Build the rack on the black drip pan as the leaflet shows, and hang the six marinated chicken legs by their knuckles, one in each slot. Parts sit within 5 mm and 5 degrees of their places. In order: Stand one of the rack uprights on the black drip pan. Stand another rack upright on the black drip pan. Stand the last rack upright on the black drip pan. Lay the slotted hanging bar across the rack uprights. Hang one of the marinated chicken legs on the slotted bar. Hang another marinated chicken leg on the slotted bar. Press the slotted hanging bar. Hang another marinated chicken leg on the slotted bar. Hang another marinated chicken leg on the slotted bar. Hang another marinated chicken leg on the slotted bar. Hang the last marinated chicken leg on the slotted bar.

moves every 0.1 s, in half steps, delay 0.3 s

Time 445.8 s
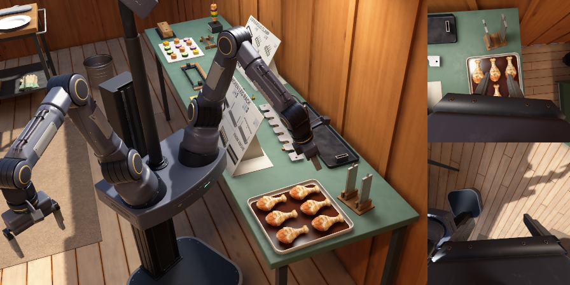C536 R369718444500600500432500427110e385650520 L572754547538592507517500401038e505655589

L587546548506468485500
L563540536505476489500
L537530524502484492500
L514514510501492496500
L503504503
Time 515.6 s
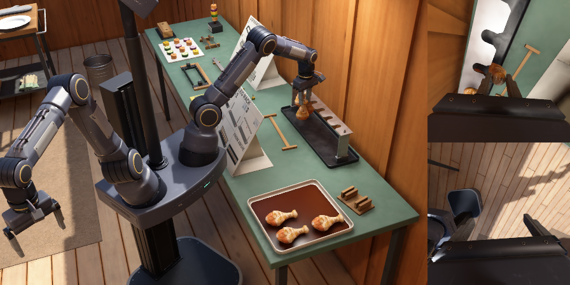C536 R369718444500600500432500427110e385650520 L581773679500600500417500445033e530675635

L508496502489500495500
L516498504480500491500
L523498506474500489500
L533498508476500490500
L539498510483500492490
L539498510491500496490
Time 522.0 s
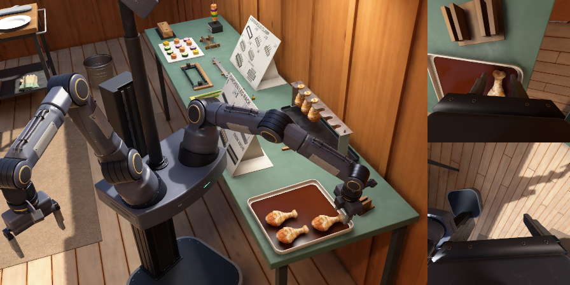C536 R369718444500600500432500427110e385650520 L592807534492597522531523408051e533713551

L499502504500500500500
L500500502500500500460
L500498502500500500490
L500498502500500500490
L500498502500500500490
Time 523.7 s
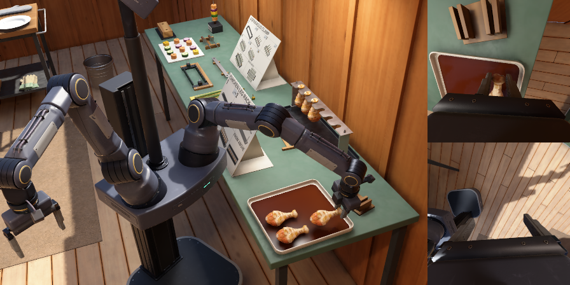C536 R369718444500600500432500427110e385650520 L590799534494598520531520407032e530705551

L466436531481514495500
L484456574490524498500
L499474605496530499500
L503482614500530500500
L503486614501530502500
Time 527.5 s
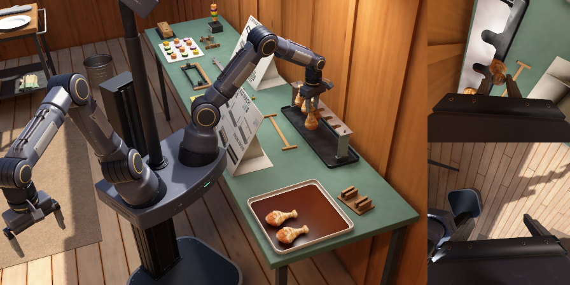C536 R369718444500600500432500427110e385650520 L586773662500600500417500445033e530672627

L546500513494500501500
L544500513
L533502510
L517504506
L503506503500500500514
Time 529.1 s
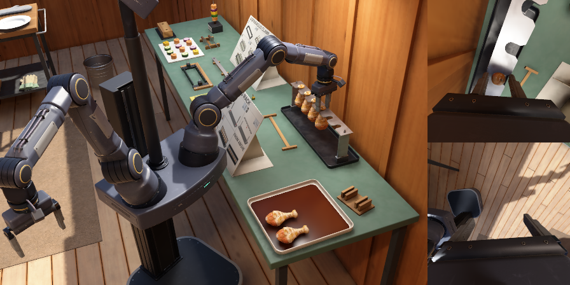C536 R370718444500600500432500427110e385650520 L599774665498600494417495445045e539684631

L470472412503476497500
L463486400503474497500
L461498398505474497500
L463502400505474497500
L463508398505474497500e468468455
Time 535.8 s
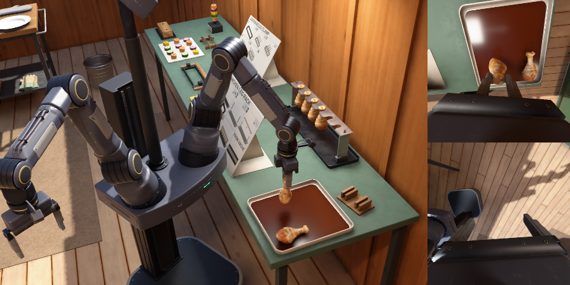C536 R369718444500600500432500427110e385650520 L546776553500600499511499401033e500658575

L551492603502532499500
L549492603500532498500
L547494600500532500500
L547496600500534500500
L547498602502536500500
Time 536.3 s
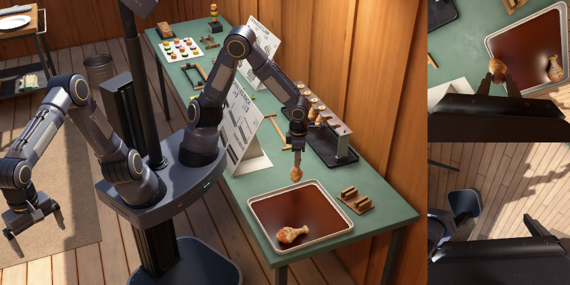C536 R369718444500600500432500427110e385650520 L559774580500600500482500402033e509656593

L547498600500536498500
L547498600500536498500
L547500600500538500500
L545500600500538500500e535522525
L547498602500536500500
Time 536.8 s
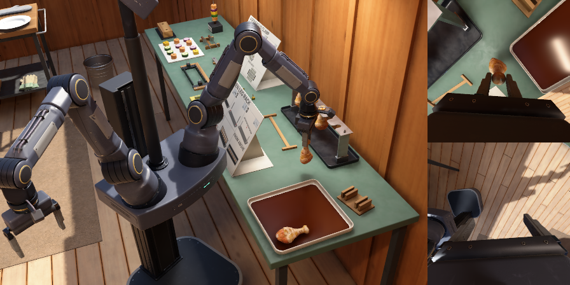C536 R369718444500600500432500427110e385650520 L572773606500600500452500412033e516658606

L545496600500534498500
L546496598500534498500
L544496589500530498500
L534498572500524498500
L521500548500516500500
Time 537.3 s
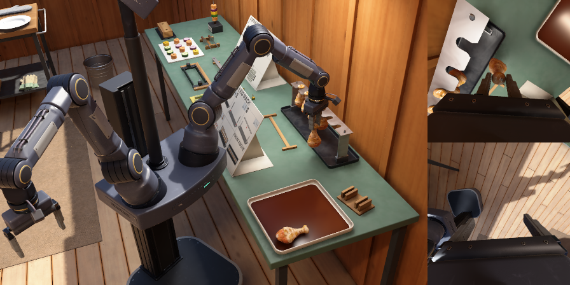C536 R369718444500600500432500427110e385650520 L585773632500600499427499432033e525665614

L509498521500508500500
hold
hold
hold
hold
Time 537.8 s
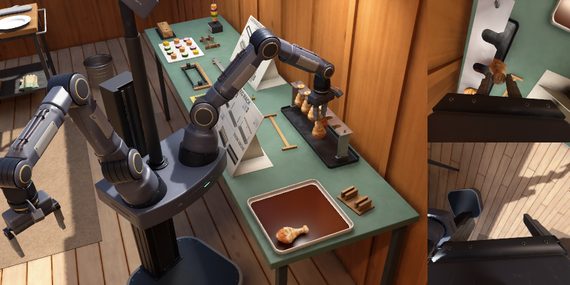C536 R370718444500600500432500427110e385650520 L592773645500600499417499445033e532671620

hold
hold
L496496499
hold
L498498500
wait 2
L512498503498500500490
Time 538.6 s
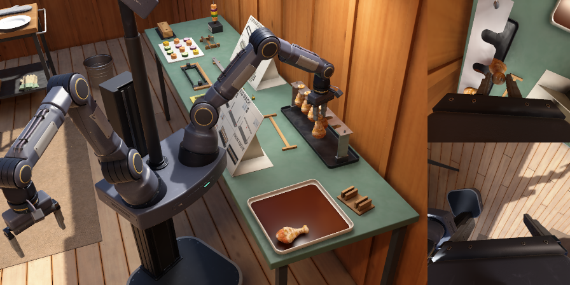C536 R369718444500600500432500427110e385650520 L591773645500600499417499445033e531671620

L525498506494500501500
L540500512491500502500
L546500513
L544500513
L533502510
L517504506
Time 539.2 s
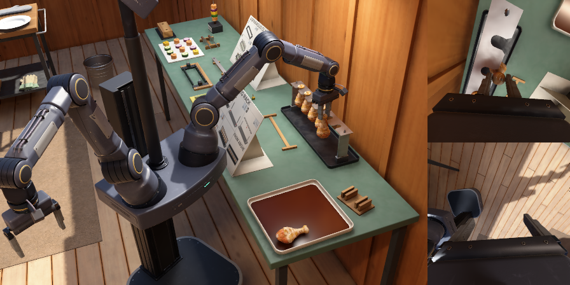C536 R369718444500600500432500427110e385650520 L598773647499600495417496445031e535675622

L505506503500500500514
L498504501
hold
L498498500
hold
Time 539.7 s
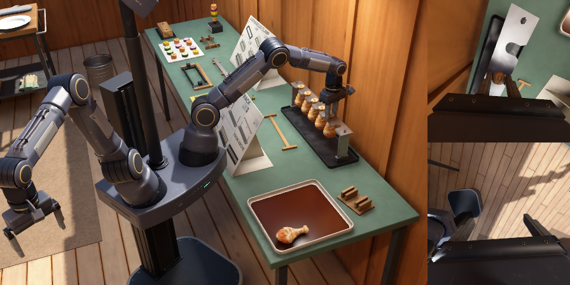C536 R370718444500600500432500427110e385650520 L604774648498600495417496445031e540682623

hold
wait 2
L498482501
L495466497499498498500
L488454472500490498500
L478458441503480497505
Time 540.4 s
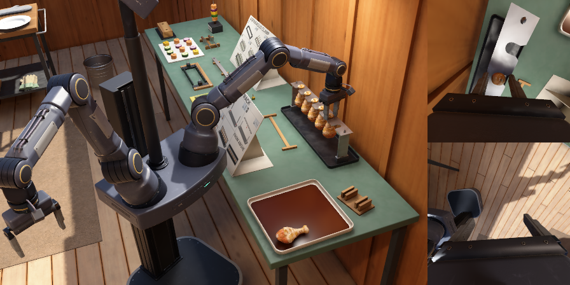C536 R370718444500600500432500427110e385650520 L604774648498600495417496445045e540682623

L470470412503474497500
L465484399503474497500
L466496395505472497500
L464502394505472497500e466468446
L464508396504472499500
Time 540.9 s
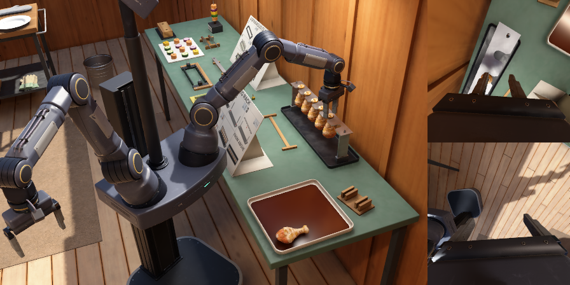C536 R369718444500600500432500427110e385650520 L600766637501600496424499435045e533672618

L464512394504472499500
L465520399505470497500
L465528401505468497500
L463534400507466498500
L464538405506466499500
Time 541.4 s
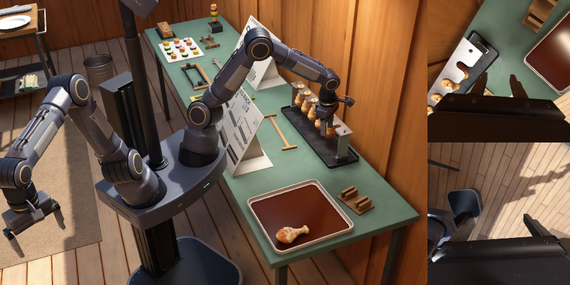C536 R369718444500600500432500427110e385650520 L591767609504600501443503418050e524664604

L464544405506466499500
L465546407506466499500
L465546409506466499500
L463544406506466499500
L463540406506468499500e481540409
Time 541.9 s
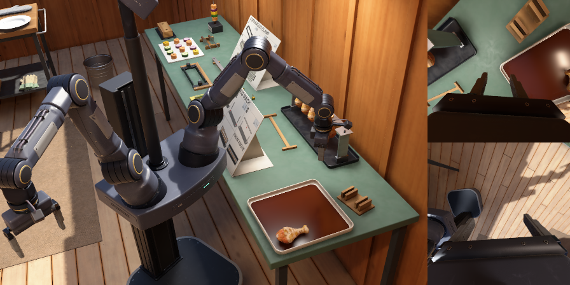C536 R369718444500600500432500427110e385650520 L582776583505600509470510405050e522666586

L464538403504470501500e478542412
L465534401504472501500
L463530400504472501500
L461526398504472501500
L463524400504472501500
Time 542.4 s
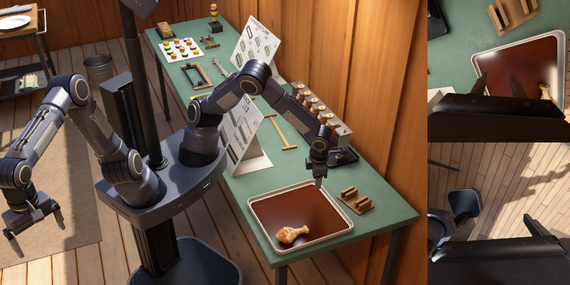C536 R369718444500600500432500427110e385650520 L572788558501599516499516401050e517675562

L463522400503474503500
L465520407503476503500
L474516430504480501500
L483512459502486500500
L492506482
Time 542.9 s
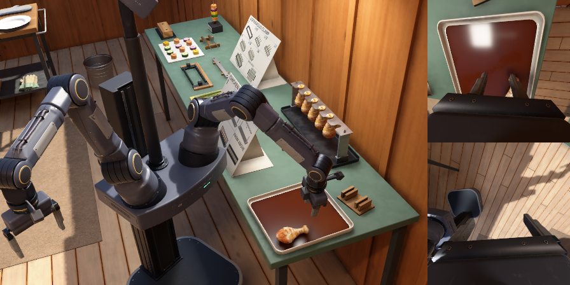C536 R369718444500600500432500427110e385650520 L562795531495598520524520405050e511687546

L497502495
hold
L500498502500500500500
hold
hold
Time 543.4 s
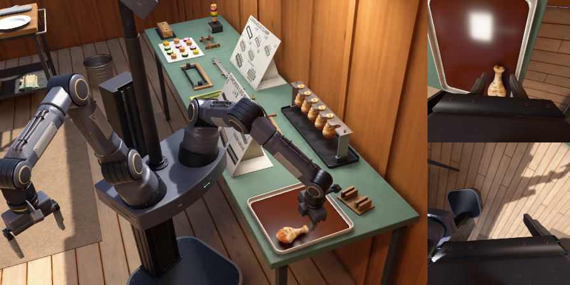C536 R369718444500600500432500427110e385650520 L558798520492597521533522408050e509694540

hold
hold
L501500504
L503500505
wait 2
L499498504
hold
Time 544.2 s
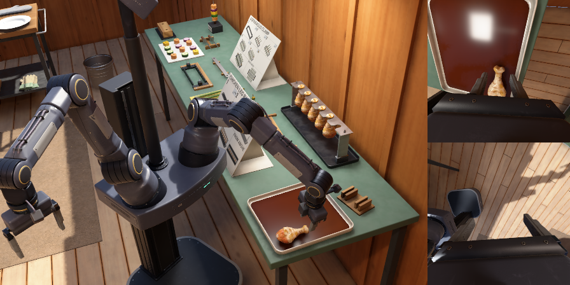C536 R369718444500600500432500427110e385650520 L559798521492597521533523409050e509694540

L499504504
L499516506
L498532510
L495546511
L495550511
L498538510
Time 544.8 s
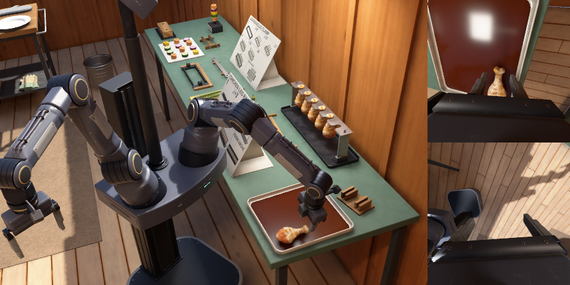C536 R369718444500600500432500427110e385650520 L558800521492597521533523409050e509695540

L498524508498500500460
L499512506498500500460
L499504504500498500460
hold
L500500502500500500464
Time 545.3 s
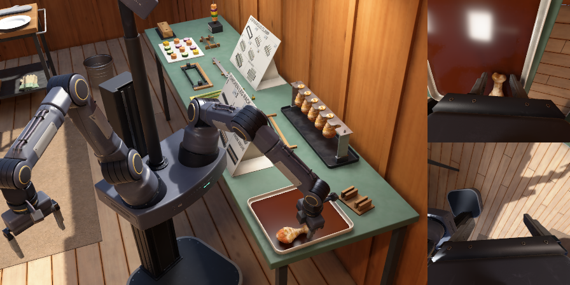C536 R369718444500600500432500427110e385650520 L558810523493598521534522408050e511700539

hold
hold
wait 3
L498482501498500500508
L496462501
L490436500498500500500
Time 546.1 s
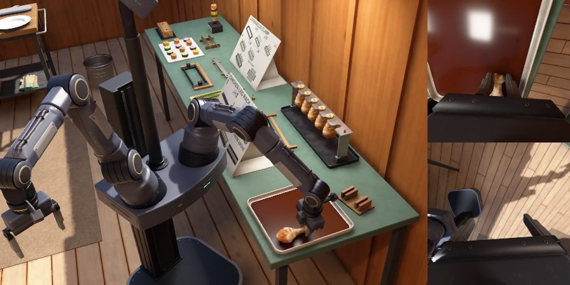C536 R369718444500600500432500427110e385650520 L558811523492597521534523409031e511700539

L484420498496500499500e469442515
L477410494490500498508e459428523
L467412490485500494500
L460414486477502492508
L459418492473504491500
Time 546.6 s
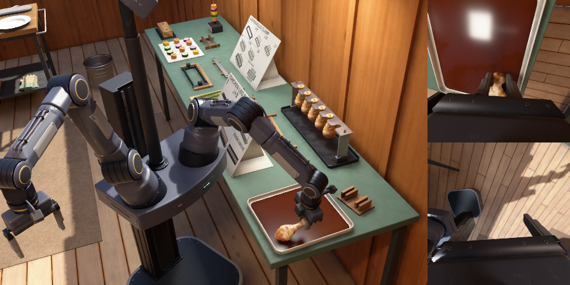C536 R369718444500600500432500427110e385650520 L556799523493598519534520408032e507691541

L486438530481516495500
L518460570490528498500
L540480598498534500500
L544486604500534500500
L546488606500534500500
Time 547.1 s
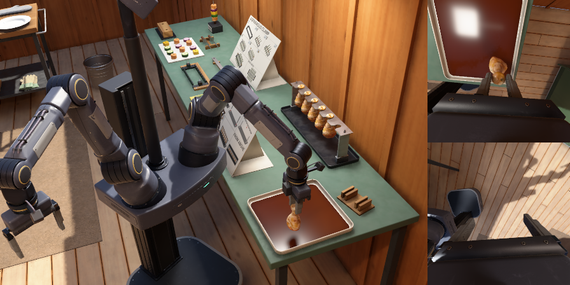C536 R369718444500600500432500427110e385650520 L547778522500600501530501405033e497670554

L546488606500532500500
L546490606500532500500
L548490605500532500500
L546492604502534500500
L546494604502534500500e528500552
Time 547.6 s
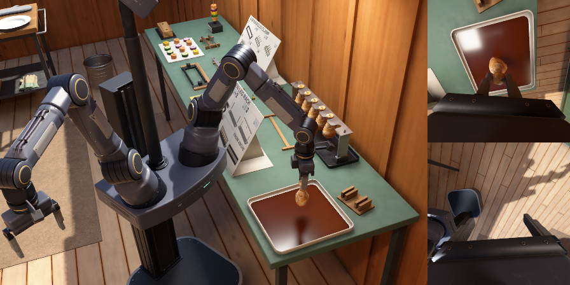C536 R369718444500600500432500427110e385650520 L559774548500600499500499400033e507662572

L546496606500534498500e528502552
L546496604500536498500e528504554
L544498604500538500500e530508553
L543500601500538500500
L546500606500538500500
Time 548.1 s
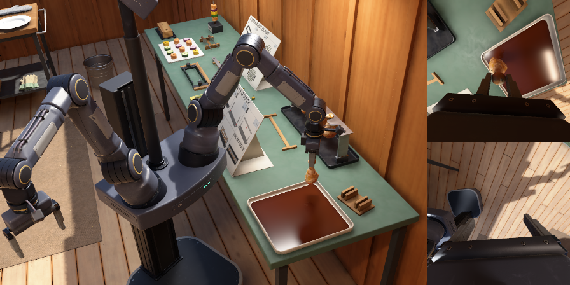C536 R369718444500600500432500427110e385650520 L572773575500600500470500405033e516661588

L546498604500538498500
L543498601500536498500
L543496601500536500500
L544496604500536500500
L542498597500532498500
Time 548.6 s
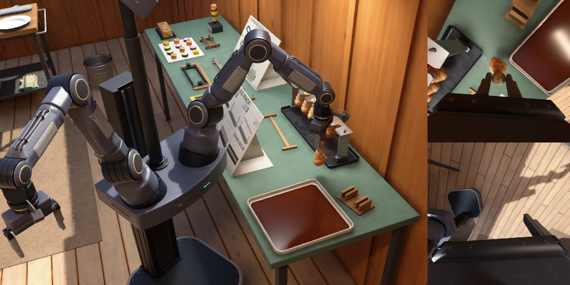C536 R369718444500600500432500427110e385650520 L584773602500600500439500421033e524664602

L530498571500524498500
L519498548500516498500
L509498523500508500500
hold
L498498500
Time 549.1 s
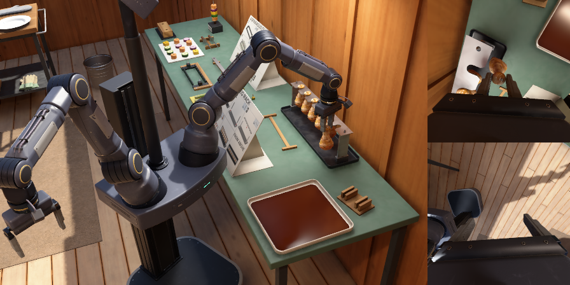C536 R370718444500600500432500427110e385650520 L595773626500600500419500441033e532670612

hold
hold
hold
L496498499
hold
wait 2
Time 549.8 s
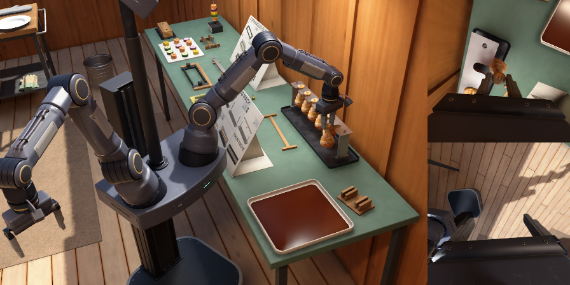C536 R370718444500600500432500427110e385650520 L597773629500600500417500444033e533672614

L510498502498502501490
L525498506
L540498512496500501500
L546500513
L542500512498500501500
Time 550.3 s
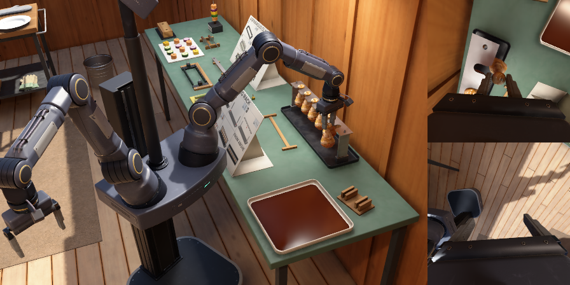C536 R369718444500600500432500427110e385650520 L598773629499600499416498445033e533672614

L533502510
L517504508
L503506503500500498514
L500504502
hold
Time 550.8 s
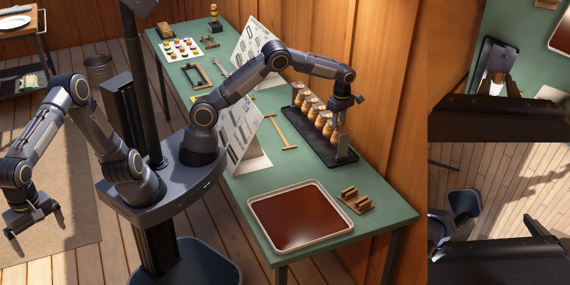C536 R370718444500600500432500427110e385650520 L609773631498600497417496445031e541681615

hold
hold
hold
L498486501
L498472501500498500535
L497448503
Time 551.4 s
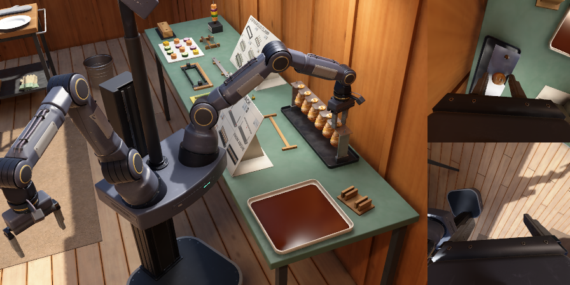C536 R370718444500600500432500427110e385650520 L609774632498600497417497445045e541682615

L497428503
L497416503
L498420501
L500438500
L498460501e496494493
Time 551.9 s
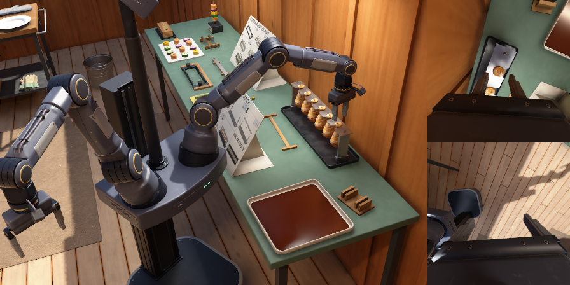C536 R369718444500600500432500427110e385650520 L609763632498600497417497444052e539679616

L498482501e499498494
hold
hold
hold
L498498501
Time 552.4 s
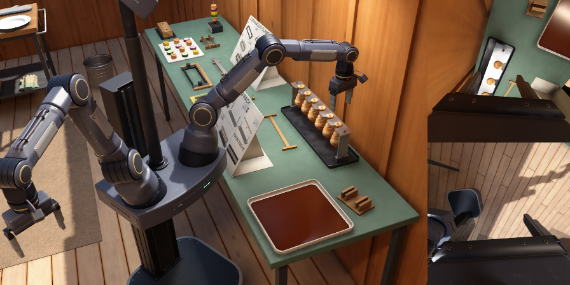C536 R370718444500600500432500427110e385650520 L609751632498600497417497444080e536675615

hold
hold
hold
hold
hold
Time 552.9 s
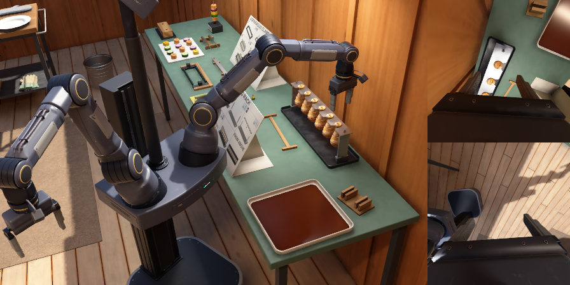C536 R370718444500600500432500427110e385650520 L609751632498600497417497444080e536675615

hold
hold
hold
hold
hold
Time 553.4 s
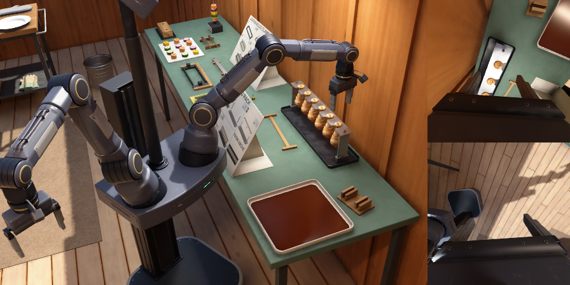C536 R370718444500600500432500427110e385650520 L609751632498600497417497444080e536675615

done
